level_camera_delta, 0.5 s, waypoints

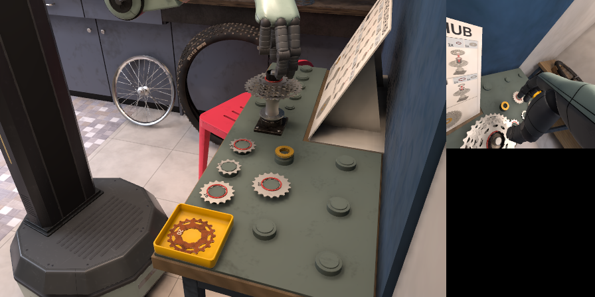R 108 336 791, -1 100 0, 12 0 -99, 73, tips 20 10 149, 31 102 150, 8 103 150, -14 48 80. Camera 530, -1 57 82, 100 3 0

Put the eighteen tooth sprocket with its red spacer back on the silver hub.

R483515343500437502501t501500500i500501500m500500500r500499500
